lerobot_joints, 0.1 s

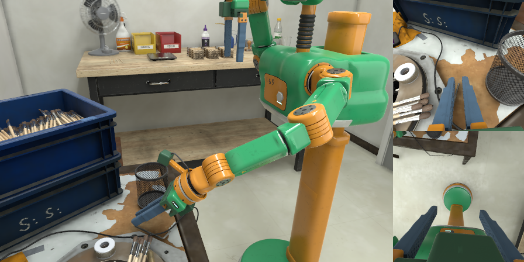R joints 160 -10 -127 49 -11 111 -131, 279 11 345, 0 0 -100, 0 -100 0, 80. L joints 82 46 -109 56 139 -22 131, 580 236 30, 68 -35 -64, -46 -89 -1, 13. Torso joints 689. Camera 600 787 480, -25 -88 -40, -96 27 0
{"right_j1.pos": 160.3, "right_j2.pos": -10.2, "right_j3.pos": -126.9, "right_j4.pos": 49.0, "right_j5.pos": -10.5, "right_j6.pos": 110.5, "right_j7.pos": -130.6, "right_grip.pos": 100, "left_j1.pos": 81.8, "left_j2.pos": 45.7, "left_j3.pos": -109.1, "left_j4.pos": 56.2, "left_j5.pos": 138.8, "left_j6.pos": -21.7, "left_j7.pos": 130.5, "left_grip.pos": 16, "t1.pos": 689.0}

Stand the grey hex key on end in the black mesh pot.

{"right_j1.pos": 160.2, "right_j2.pos": -10.1, "right_j3.pos": -126.9, "right_j4.pos": 49.1, "right_j5.pos": -10.5, "right_j6.pos": 110.5, "right_j7.pos": -130.6, "right_grip.pos": 100, "left_j1.pos": 79.8, "left_j2.pos": 44.6, "left_j3.pos": -107.7, "left_j4.pos": 54.4, "left_j5.pos": 139.2, "left_j6.pos": -21.3, "left_j7.pos": 129.2, "left_grip.pos": 16, "t1.pos": 689.1}
